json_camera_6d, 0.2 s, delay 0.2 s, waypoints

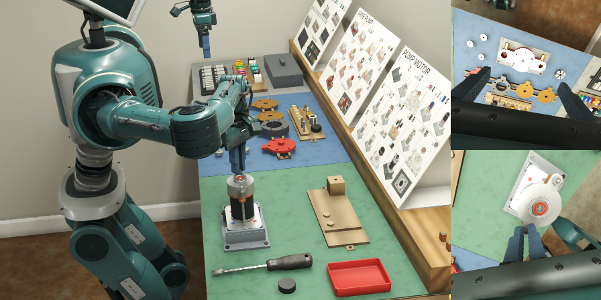R 32 42 1434, 7 89 45, -69 37 -62, 9. L -67 -325 1868, 8 89 45, -15 -43 89, 110. Base. Camera 845, -8 -89 -45
{"right": {"position": [0.032, 0.042, 1.434], "rotation": [0.720, 0.264, -0.642, -0.690, 0.369, -0.623], "gripper": 0.009}, "left": {"position": [-0.067, -0.325, 1.868], "rotation": [-0.985, 0.138, -0.104, -0.155, -0.434, 0.888], "gripper": 0.110}, "base": [0.000, 0.000, 0.000]}

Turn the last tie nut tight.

{"right": {"position": [0.032, 0.042, 1.434], "rotation": [-0.155, 0.452, -0.879, -0.985, -0.006, 0.171], "gripper": 0.007}, "left": {"position": [-0.067, -0.325, 1.868], "rotation": [-0.985, 0.138, -0.104, -0.154, -0.434, 0.888], "gripper": 0.110}, "base": [0.000, 0.000, 0.000]}
